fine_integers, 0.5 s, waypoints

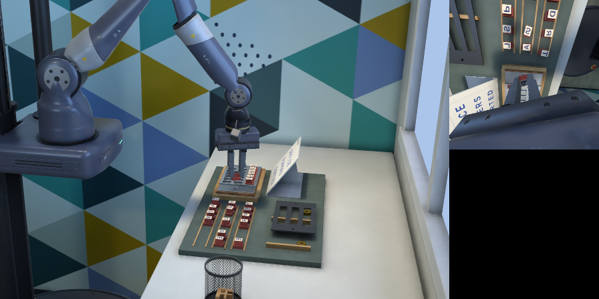R 506 63 97, 0 0 -100, -93 -38 0, 16. Base. Camera 736 -1554 785, -15 92 -36, 99 17 2
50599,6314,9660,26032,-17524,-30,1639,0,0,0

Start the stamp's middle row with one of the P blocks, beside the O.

50529,11379,7882,22225,-22158,-21,1139,1,-16,0
